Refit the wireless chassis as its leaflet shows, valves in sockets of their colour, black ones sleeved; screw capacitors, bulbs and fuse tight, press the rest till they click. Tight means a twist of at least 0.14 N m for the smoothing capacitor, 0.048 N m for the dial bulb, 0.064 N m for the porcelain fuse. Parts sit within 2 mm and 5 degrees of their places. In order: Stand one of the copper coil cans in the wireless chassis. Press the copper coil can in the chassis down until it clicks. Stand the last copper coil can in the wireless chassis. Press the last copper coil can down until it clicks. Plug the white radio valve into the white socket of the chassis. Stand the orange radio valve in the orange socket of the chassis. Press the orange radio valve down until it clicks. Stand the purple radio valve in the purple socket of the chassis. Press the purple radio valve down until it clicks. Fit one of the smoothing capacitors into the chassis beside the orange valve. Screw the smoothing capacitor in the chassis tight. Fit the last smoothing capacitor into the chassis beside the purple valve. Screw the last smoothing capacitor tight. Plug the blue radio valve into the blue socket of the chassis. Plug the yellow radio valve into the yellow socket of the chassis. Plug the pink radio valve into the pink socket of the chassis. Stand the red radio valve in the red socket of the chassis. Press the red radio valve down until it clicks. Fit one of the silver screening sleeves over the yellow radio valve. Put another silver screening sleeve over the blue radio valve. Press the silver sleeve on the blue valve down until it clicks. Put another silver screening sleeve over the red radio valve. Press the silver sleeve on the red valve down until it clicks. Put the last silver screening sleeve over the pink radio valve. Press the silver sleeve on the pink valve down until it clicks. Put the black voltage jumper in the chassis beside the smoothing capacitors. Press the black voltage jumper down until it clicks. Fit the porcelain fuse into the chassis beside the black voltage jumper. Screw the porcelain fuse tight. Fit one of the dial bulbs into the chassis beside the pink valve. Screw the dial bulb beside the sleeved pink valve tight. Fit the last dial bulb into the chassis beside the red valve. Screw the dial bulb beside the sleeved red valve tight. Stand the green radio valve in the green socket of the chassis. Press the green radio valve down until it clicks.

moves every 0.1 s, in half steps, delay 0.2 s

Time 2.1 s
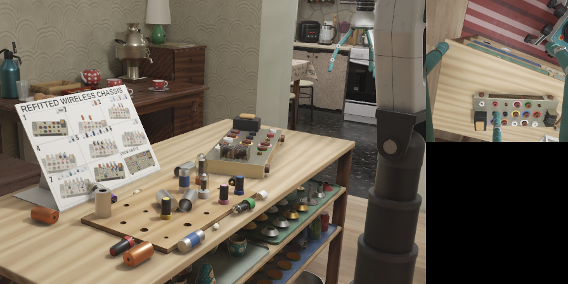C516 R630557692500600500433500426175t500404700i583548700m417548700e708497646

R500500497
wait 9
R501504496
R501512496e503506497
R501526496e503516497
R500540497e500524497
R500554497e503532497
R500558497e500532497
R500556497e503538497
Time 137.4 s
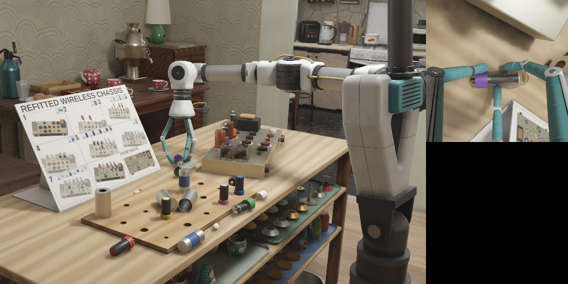C516 R479631652502599485465487407041t500473699i522510698m475515699e565556642

Rt500497500i504503500m496502500
hold
hold
R503490497
R503472497
R503456494503500500500t500502500i498499500m502499500
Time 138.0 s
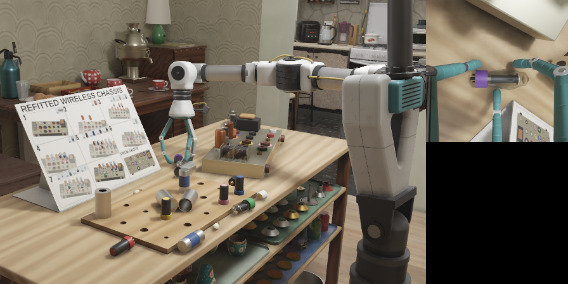C516 R479631652502599485465487407062t500463699i533519699m468519699e565556642

R502448491509496502500t500506499i492495499m508496499
R502452486522490506500t500501500i499499500m501499500
R503464481535484509500
R504472477546478512500t500498501i503501501m497501501e534438525
R504480471553472513500
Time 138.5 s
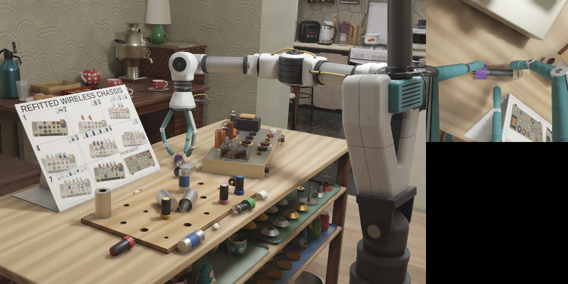C516 R479622652500600495469495405056t500465699i530517699m470517699e568549645

R505484467559470512500t500502500i497499500m503499500
R505488464561470509500t500507498i491495498m509495498
R505492464561472507500t500501500i499500500m501500500
R504494463558474504500
R504496466554476503500t500497501
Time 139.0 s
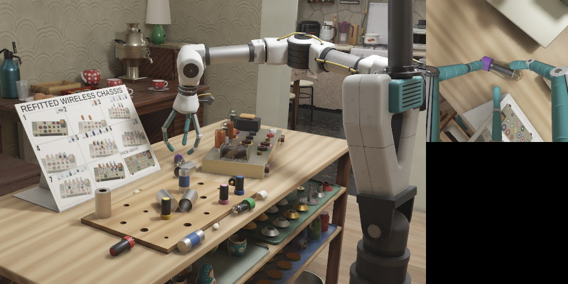C516 R479619649489594533488532406046t500469698i525514698m475514698e572536646

R502498467550480501500
R503502473543484500500
R501508474534488498500
R500510482524492497500
hold
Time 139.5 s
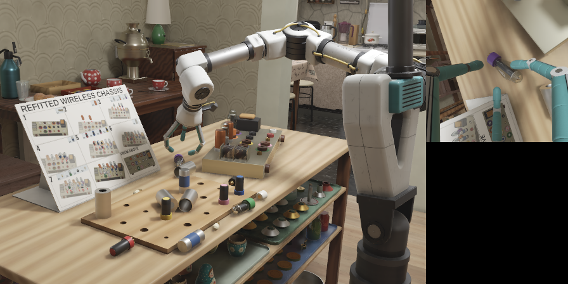C516 R479617645482578560499561421054t500466699i529517699m471517700e566529639

hold
R503502497503500500500
hold
hold
R496516507494502500500
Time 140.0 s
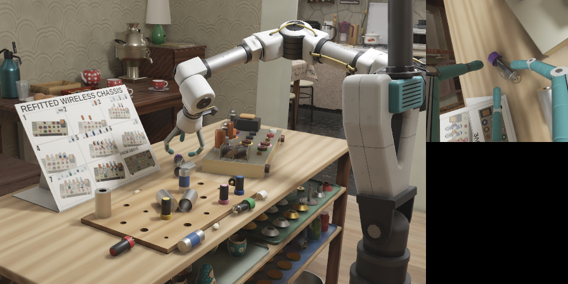C516 R479618644481574564501566425054t500466699i529517699m471517700e564529637

R492532515487502499500
R491548522486504498500
R491554522487502499500
R492550517
R495540512
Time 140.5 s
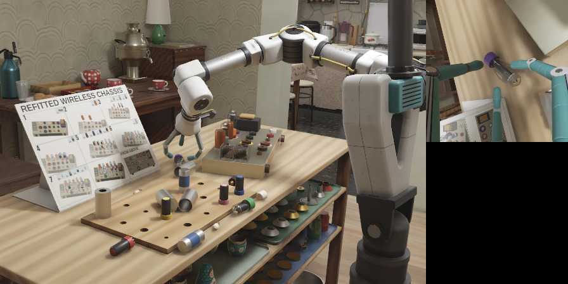C516 R478624647483578560500561420054t500466699i529517699m471517700e565534639

R497526506
hold
hold
hold
Rt500503500i498499500m502499500
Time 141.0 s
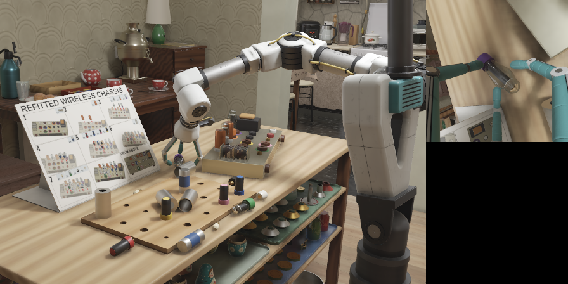C516 R477629648482579558500559420054t500466699i529517699m471517700e565537640

Rt500508500i493496500m507496500
Rt500502500i498499500m502499500
Rt500506498i492495498m508495498
Rt500504500i497498500m503498500
Rt500504500i496498500m504498500
Rt500502501i501502500m499502500
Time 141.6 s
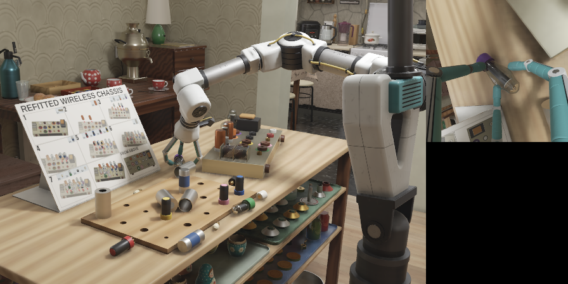C516 R477630648482579558500559419040t500474698i524513699m476513699e565537640

Rt500502500i495498499m505498499
Rt500507498i488494497m512494497
Rt500511496i482490494m518490494
Rt500511496i482490494m518490494
hold
R500500497t500509498i482491495m518492495
R500494497
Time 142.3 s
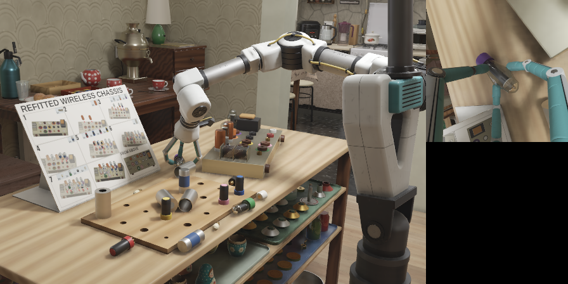C516 R477629648482579558500559420036t500478698i523512699m478511699e565537640

R500490497m518493495
R501484496
R501480496i481492494
R503470494
R502460491t500507498i480493494m518494495
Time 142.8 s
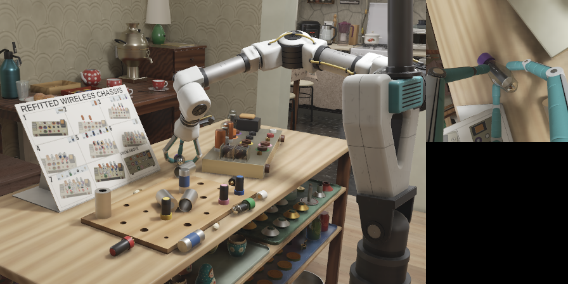C516 R477627648482579558500559420034t500480698i523511699m478511699e565536640

R504454490
R502454489e504468496
R502468491i480493494
Rm519495494
hold
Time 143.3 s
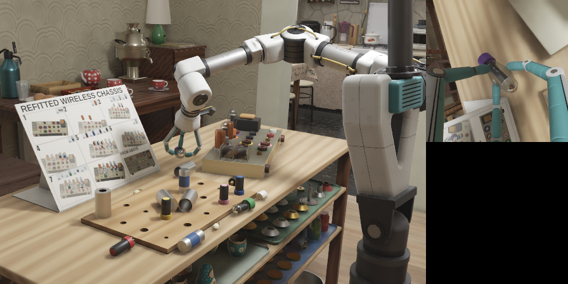C516 R477619647482579558500559420034t500480698i523512699m478511699e566531640

Ri480494494
Rt500506499
hold
Rm519495495
Rm520496494
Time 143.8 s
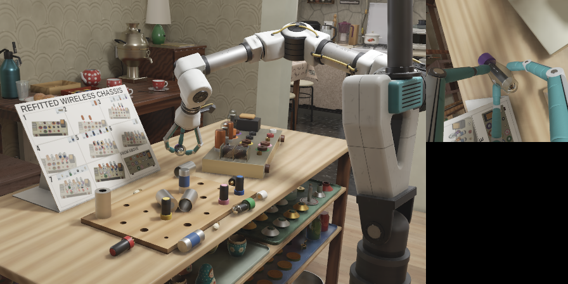C516 R478618647482579558500559419034t500480698i523512699m478511699e566530640

hold
R500500500t500505498
Ri480494494
hold
Rt500504499
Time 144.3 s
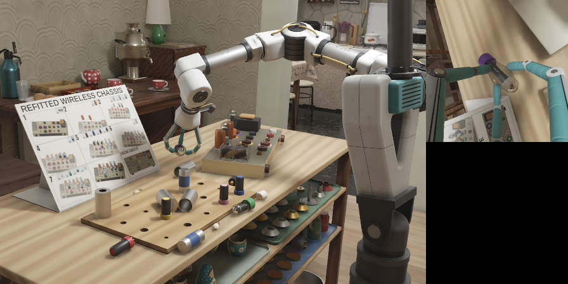C516 R478618647482579558500559420034t500481697i523513699m479512699e566530640

Ri479495494
hold
R501490496501500499500
R501470496501498499500
R501440499504490493500
R503414500506478484500t500503499
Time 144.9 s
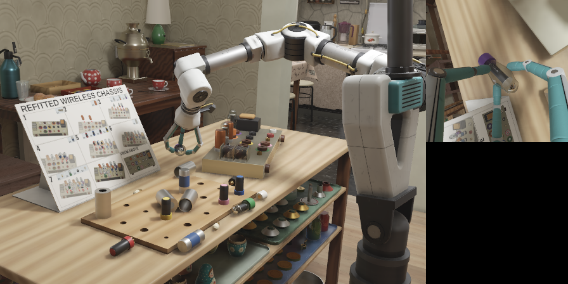C516 R478618647483579559500559420034t500481697i523513699m479512699e566530640

R506402503510464474500t500503500
R507402507512454465500m520496494
R512410511513446461500i479495494
R514420518513442458500
R520430523515442457500
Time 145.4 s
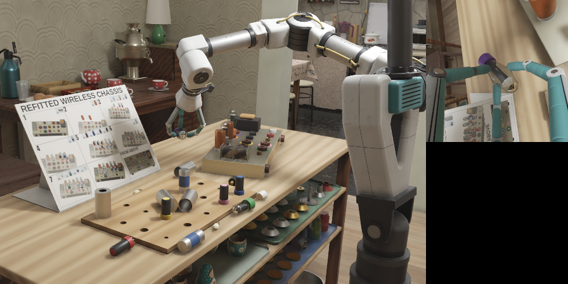C516 R478601648482579559525562426034t500480698i523513699m479512699e571520640

R523438528516442455500t500503499
R527446532516440455500
R532452539516440455500t500502499
R535460545516440455500i478496494e551472521
R538466550517442457500e549474520
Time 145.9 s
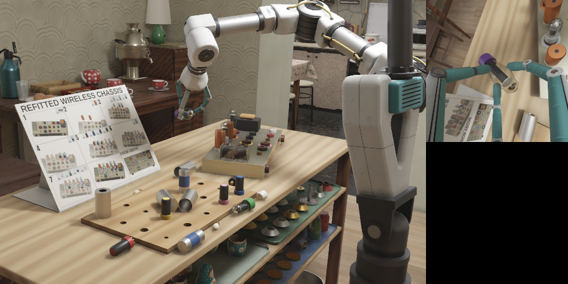C516 R482587654481578560569554451034t500480698i523513699m479512699e579512642

R540474552516442455500e554476521
R540478552516440455500
R541482553516440455500
R543484554516440455500
R543486554516442455500
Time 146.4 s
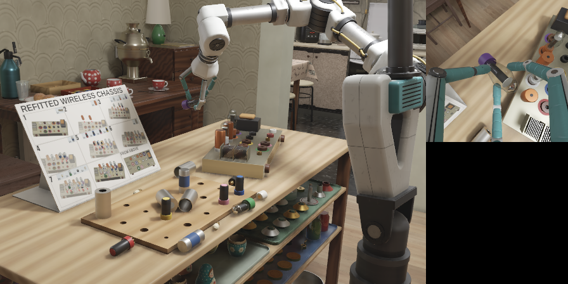C516 R490581665481577560595531491035t500480698i523513699m478512699e589508647

R541490556516442455500
R541492556519442455500
R541494556519442455500
R543494554519442455500
R544496556517442454500
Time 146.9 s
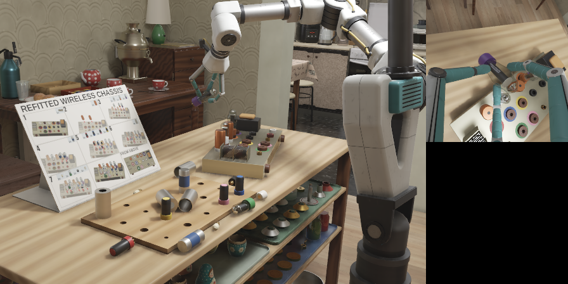C516 R498578676480577561594499533035t500480698i523513699m478512699e600507651

R544498556517442454500
R543498557517442454500
R543500557517442454500e552500514
R543502557517442454500
R543502554517442454500t501501500
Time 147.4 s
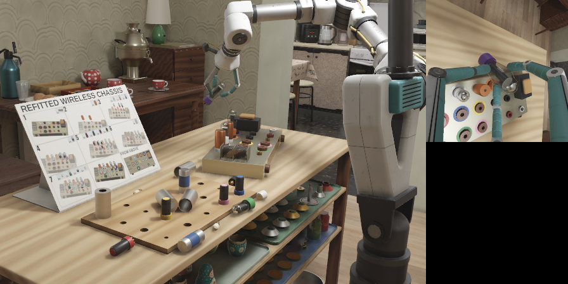C516 R507578689479576562569466565035t500480698i523513699m478512699e610507655

R543502554517442454500
R544504556519442455500
R544508558519444455500
R546512560517446457500
R549516562516450458500
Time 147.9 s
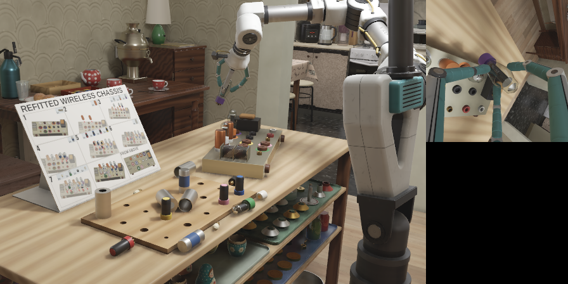C516 R516578701478575562524442578035t500480698i523513699m479512699e621509658

R546532560515456465500
R543552554511466472500
R532576542509476481500e525550523
R521596527505486488500e514556523
R511598512
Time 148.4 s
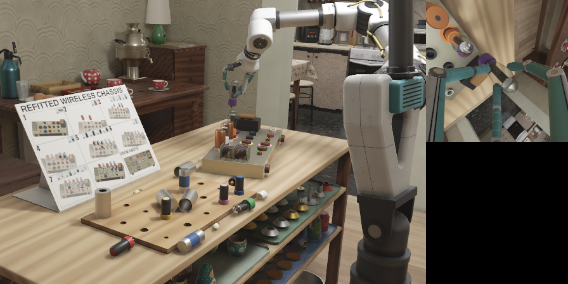C516 R525584713477575563484434573035t500480698i523513699m479512699e629514661

R506586503
R501560499
hold
hold
R501504496
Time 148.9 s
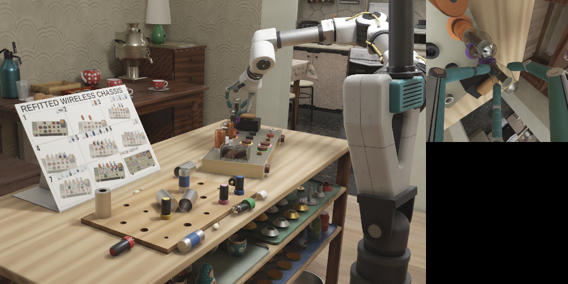C516 R527601716477574563478433571035t500480698i523513699m479512699e629522664

hold
hold
R499508499498500496500
R497514500497500495500
R496520499
R499522499
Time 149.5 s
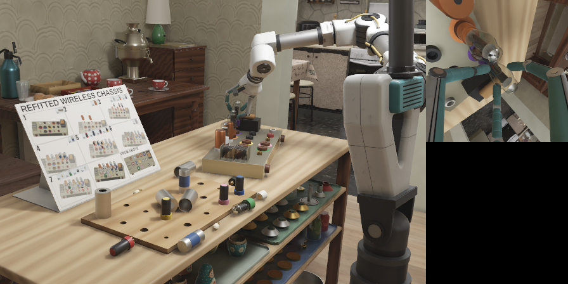C516 R527602716478575562478434572035t500480698i523513699m479512699e627522664

R500522497
R501520499
R500516497
hold
hold
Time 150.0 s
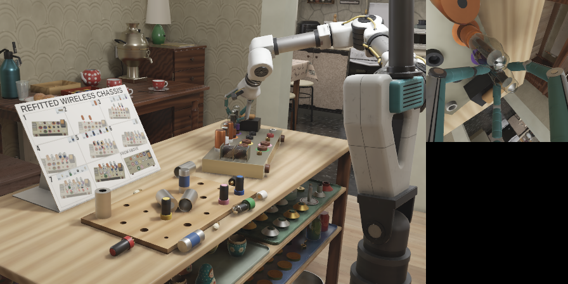C516 R526607716479576562477435572035t500480698i523513699m479512699e626524665

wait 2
Rt500501500i489497497m510498497
Rt500499500i500499500m501500500
Ri501500500m499500500
Rt500498500i501501500m499501500
Rt500497500i501501500m499501500
Rt500497500i502502500m498502500
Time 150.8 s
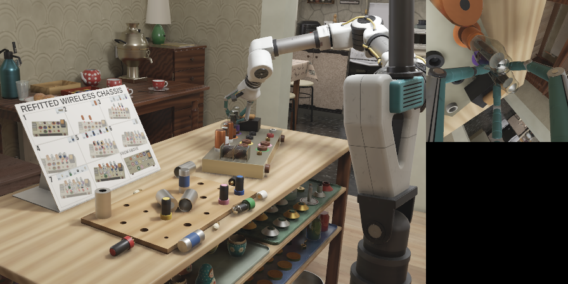C516 R526607716479576562477435572038t500479698i525514699m477513699e626524665

Rt500491501i505503500m495503500
Rt500491501
Ri502501500
hold
R500498497496500499500t500499500
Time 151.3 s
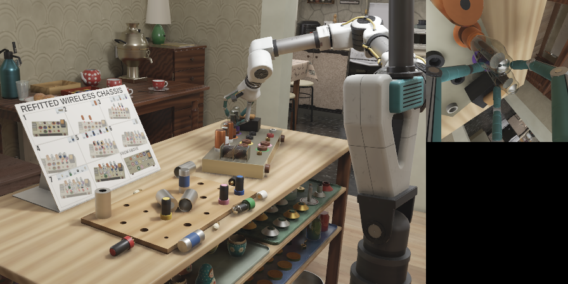C516 R526608716479576562477435572053t500469699i530517699m472516699e626524665

R500496500488500495500
R499492504477500493500
R496490507467500489500
R495488512457500485500t500501500i498499500m502499500
R492486515447500482500t500508499i488493498m511493498
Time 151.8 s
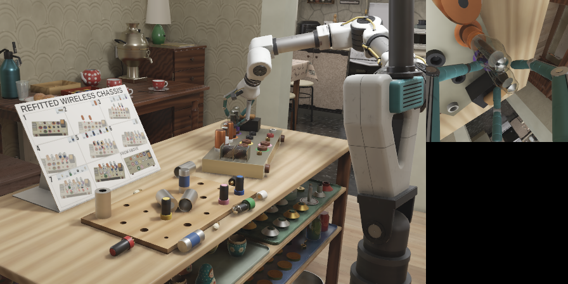C516 R527607717481581556475441577054t500467699i529517699m471517699e625525665

R489486515442500481500t500503500i497498500m503498500
R491486513444500482500t500509498i489493497m511494497
R492490509450500484500t500498501i503502501m496502501
R493490507458500487500i503502501
R495492506465500491500t500496502i505503502m494503502
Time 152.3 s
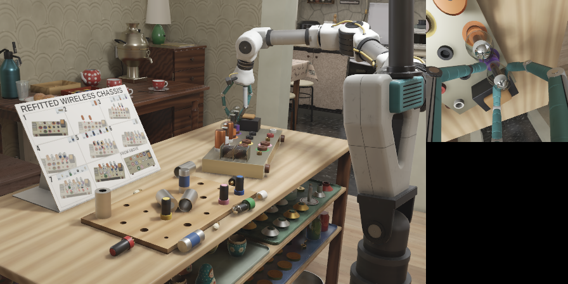C516 R526606718493597523470476592036t500474698i521512698m480512698e611531664

R496494504473500492500m498501501
R499498501481500494500
hold
R501500496t500506500i495497500m505498500
hold
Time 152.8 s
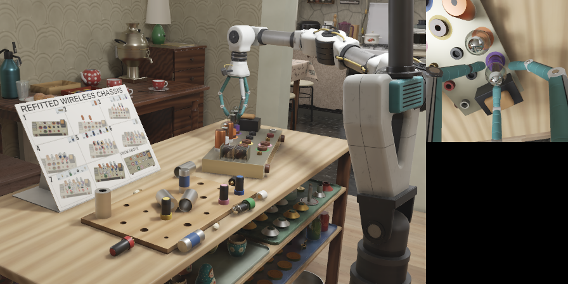C516 R525605718499600501469499595046t500470700i526515700m474514700e595537660

R501500496500500500500t500506500i495497500m505498500
R501500496t500505498i495497498m505497498
R501504496t500516495i481489493m519488493
R503512494t500528489i467481484m533480485
R503520494t500533487i461477481m539476481
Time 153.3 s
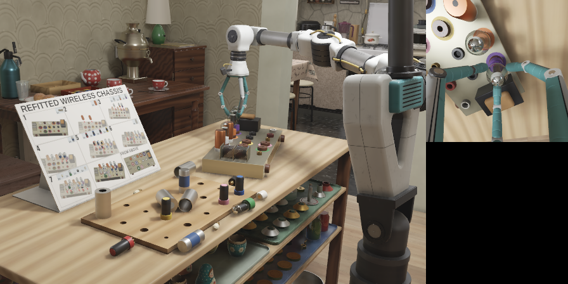C516 R525605718500600500469500595035t500476699i520512699m479512699e594537660

R503526494
R503526497t500530488m539476481
Rt500530489
R501524499i463476482
hold
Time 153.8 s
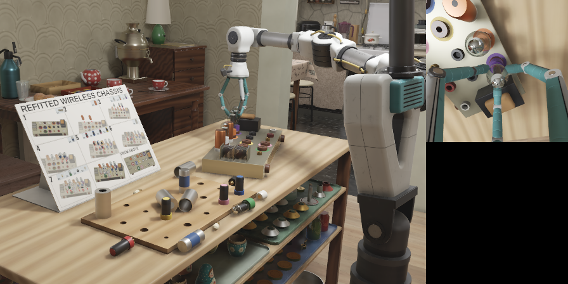C516 R525606718499600500469500595031t500479698i518512698m481513698e595538660

hold
R503516497
R504508498
R504500498
R503494497
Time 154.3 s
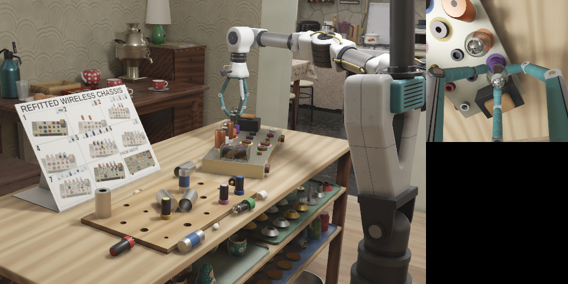C516 R525606718499600500469500595031t500479698i518512698m481513698e594538660

R503494497
hold
hold
hold
Ri462478482m538476482
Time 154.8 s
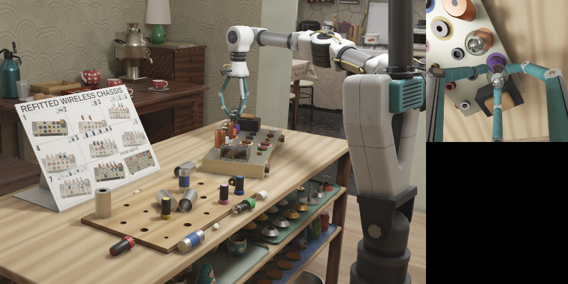C516 R525605719500600500469500595031t500479698i519512698m481513698e594537660

hold
hold
hold
R502498491
hold
R502498491
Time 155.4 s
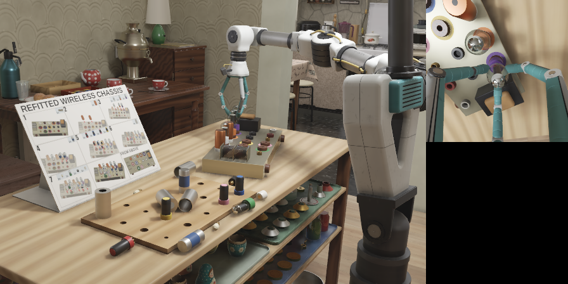C516 R525605719500600500469500595031t500479698i518512698m481513698e595537660

hold
hold
R503492494
R503482494
R503474494
R501472493
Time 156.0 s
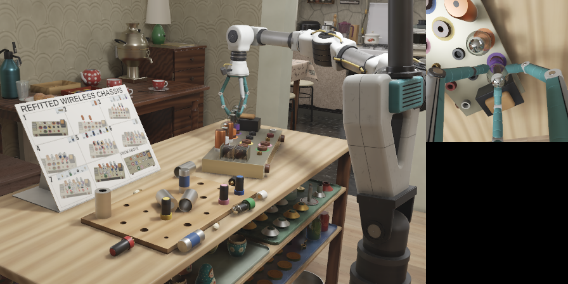C516 R525604718500600500469500595031t500479698i518512698m481513698e595536660

R501480493m538475481
hold
R501496496
hold
hold
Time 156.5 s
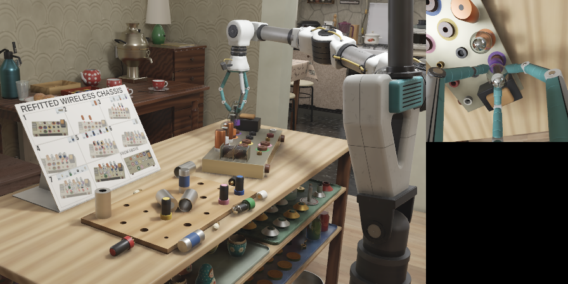C516 R525600718500600500469500595031t500479698i518512698m481513698e594535660

hold
R504508493506500500500t500527490i466479484m534477484
R504516490513500501500t500525492i468481486m532479486
R505522488t500523492i470482487m530480487
R504524490t500527491i466480485m534478484
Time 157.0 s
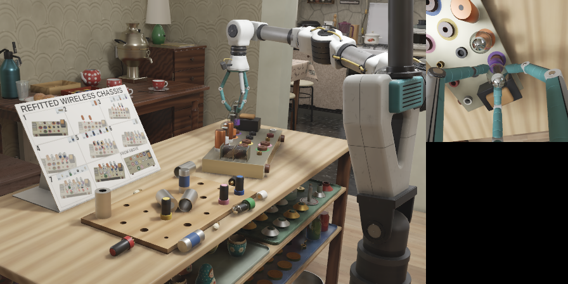C516 R525601718500600501469499595031t500479698i518512698m481513698e596534660

R503526494t500530489i463478482m537476482
R501528496i462477482m538475481
R501528496
R504526496
R501530496
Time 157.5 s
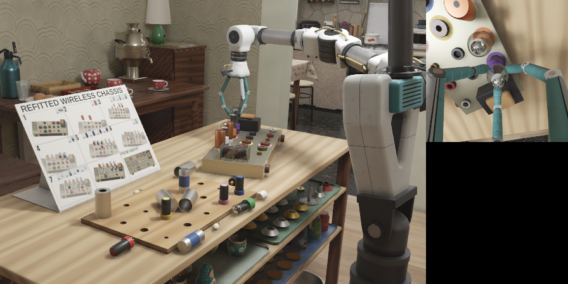C516 R525605717500600505469495595031t500479698i518512698m481513698e600535662

R501536496
R501536499
Rt500530489m538476482
hold
hold
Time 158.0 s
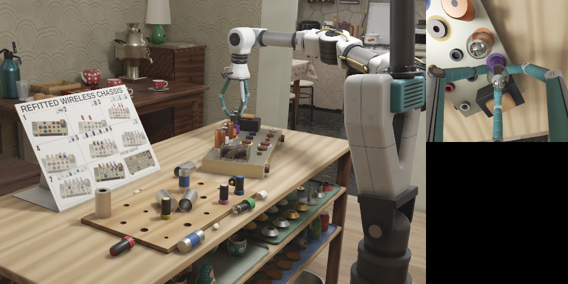C516 R525607717498600506470494595030t500480697i517513698m481513698e600536662

hold
R503528497
R503522497
R503512497
R503502497
R501494496
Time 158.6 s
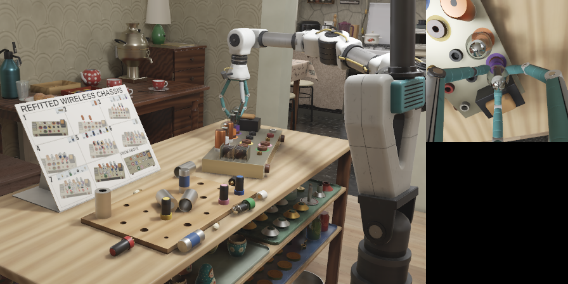C516 R525607717499600506469494595030t500481697i517513698m481513698e600536662

R503490494
R503490494
hold
hold
R503496494t500528490i466477483m537477483
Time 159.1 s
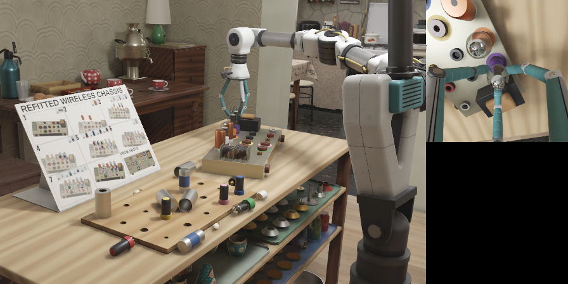C516 R525606718500600505469495595030t500480697i517513698m481513698e600535662

R503500494t500520493i475483489m527483489
R503502494t500507498i491494497m509494497
Rt500499500i500501500m499500500
Rt500499500i501501500m499500500
Rt500498500i501500500m499500500
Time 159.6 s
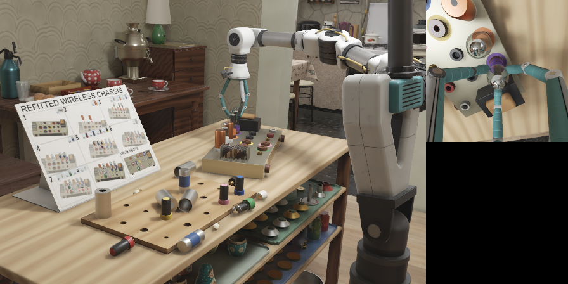C516 R526606717499600505469495595033t500479697i518514698m480514699e601535662

Rt500498500i501500500m499501500
Rt500496500i502501500m497501500
Rt500498500i503501500
Ri502501500
Rt500498501i503500500m499500500
R500498497t500497501i503500500m499500500
R500480497t500496501m498500500
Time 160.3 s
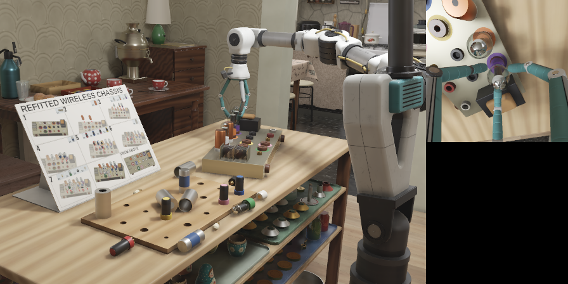C516 R526607717500600505469495595043t500474698i523516699m476516699e600535662

R501460496t500497501i502499501
R501440496
R502434491i501499501
R496444478
R489458458e502470491
R479474425500498500500e515466495
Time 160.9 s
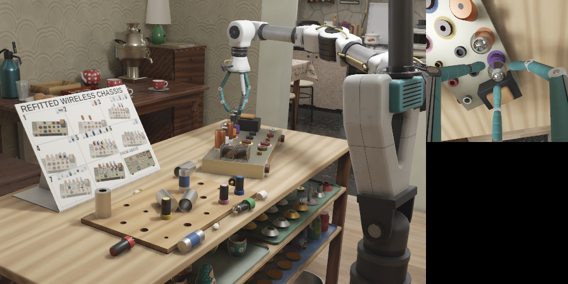C516 R526598717499600505469495595048t500470699i526515700m474516699e600531661

R469486394500496500500
R461496366500492500500m500499500
R456502348499490499500
R453504337499488499500
R453508334496486499500t500501500m501499500
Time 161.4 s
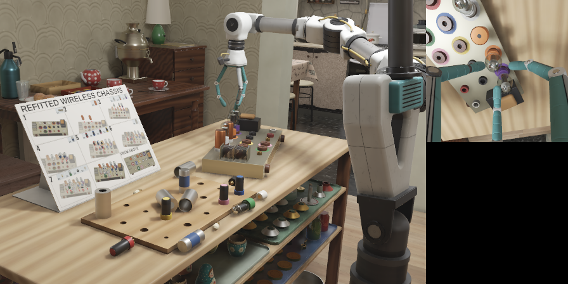C516 R520593700499600506467494594048t500470699i526515700m474515699e604524660

R451508333496486499500t500504499i494497498m505497499
R451510336496484499500t500501500i499500499m501500500e465486482
R451510336496484499500i501500500e458484478
R451512336497484500500i501500501m499501501e450486474
R451514333497486500500i501500501e445490472
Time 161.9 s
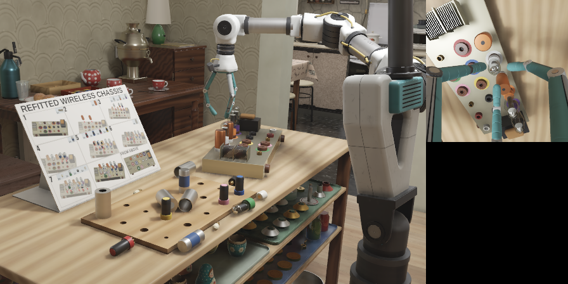C516 R510595667500600504458496591042t500472699i523514698m476514699e599521657

R453518334496486499500e434494465
R451518336496486499500
R451520336496484499500i499500500
R451522336497484500500t500501500
R453526337497484500500
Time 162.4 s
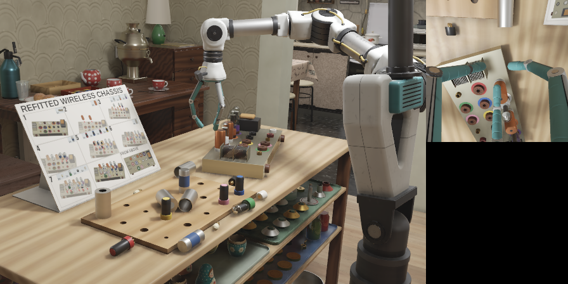C516 R500597634500600502449498586044t500471699i525514700m476514699e585519650

R451530338497486500500e414504440
R453532343497488500500e417508434
R458534355497492500500e423508433
R463534373499494501500
R472532402499496501500
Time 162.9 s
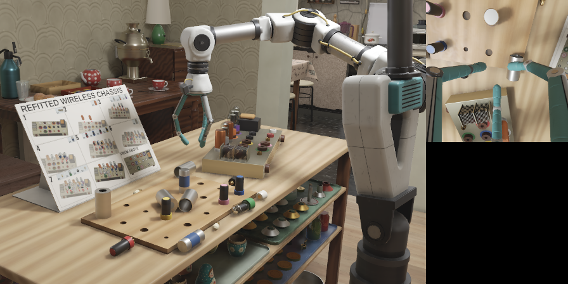C516 R491602605500600501441499581043t500472699i524514700m476514699e571520640

R480530429
R489520458
R495512479
hold
hold
